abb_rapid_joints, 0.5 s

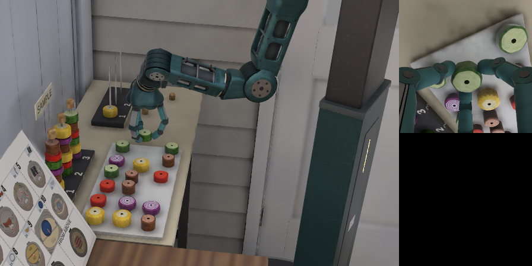R joints -41 5 104 -37 -92 -117, 387 181 66, 0 0 -100, -88 48 0, 34, tips 0 -23 153, 23 13 152, -22 13 153. Torso joints 727. Base. Camera -451 1400 894, 42 -77 -48, -86 -51 6
MoveAbsJ [-41.1,5.4,103.6,-37.1,-92.3,-117.2], vmax, fine, tool0;
g_MoveTo 33.5;
Set_thumb [0.0,-23.0,152.5];
Set_index [22.8,13.2,152.2];
Set_middle [-22.4,12.9,152.9];
Set_torso [727.0];
Set_base [0.0,0.0,0.0];

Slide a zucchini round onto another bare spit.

MoveAbsJ [-27.2,14.8,110.5,-33.1,-98.7,-136.6], vmax, fine, tool0;
g_MoveTo 18.4;
Set_thumb [0.0,-15.9,150.5];
Set_index [16.8,10.2,150.2];
Set_middle [-14.4,7.9,149.9];
Set_base [0.1,0.0,0.0];
